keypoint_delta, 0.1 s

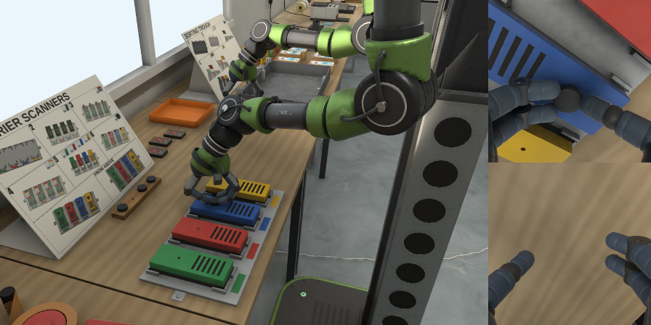R -4 517 1228, 0 100 0, 98 0 20, 67, tips 0 -43 145, 12 42 147, -12 42 146. L -74 581 777, 3 100 1, -98 3 -19, 17, tips 0 17 130, 12 -16 130, -12 -17 130. Base. Camera 623, 0 52 86, 100 0 0

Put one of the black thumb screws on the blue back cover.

R500500500495500499504500501t500499500i500500500m500500500 L500501500495499499506499501t500503499i500496500m500496500 B500500500
